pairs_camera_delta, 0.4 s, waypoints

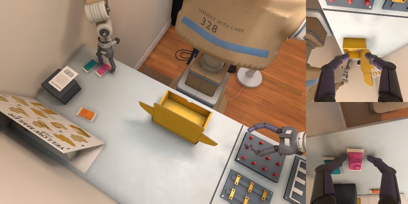R -234 -179 1015, -15 53 83, 73 62 -27, 53, tips 0 -35 146, 0 34 146. L 346 126 713, -63 5 78, -39 84 -37, 40, tips 0 29 146, 0 -28 147. Base. Camera 873, 1 -41 -91

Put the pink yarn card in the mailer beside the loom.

R: position x=+0 y=+0 z=+1 grip=-10 thumb thumb_x=+0 thumb_y=+5 thumb_z=+0 index index_x=+0 index_y=-5 index_z=+0 | L: position x=+0 y=+0 z=+0 rotation rx=+0.1 ry=-0.1 rz=+0.0 grip=+1 thumb thumb_x=+0 thumb_y=+0 thumb_z=+0 index index_x=+0 index_y=+0 index_z=+0 | base forward=+0 left=+0 turn_left=+0.0
